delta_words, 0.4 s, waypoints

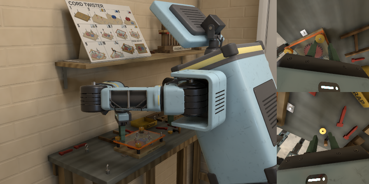R 169 474 1451, 0 100 0, -10 0 99, 36. L -83 475 1251, 0 100 0, -24 0 97, 36. Base. Camera 540, 0 21 98, 100 1 0

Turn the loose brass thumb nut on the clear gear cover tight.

R left 1 near 1 tipaway 0 L left 35 near 10 tipaway 0 open 1 B500500500
